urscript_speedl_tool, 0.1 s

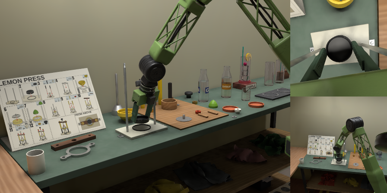R -34 476 1445, -23 94 25, 74 0 67, 69. Base. Camera 536, -1 25 97, 100 3 0

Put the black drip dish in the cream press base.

speedl(in_tool([-0.021, 0.001, 0.064, 0.00, 0.00, 0.00]), a=5)
rq_move(95)
set_base([0.000, 0.000, 0.00])
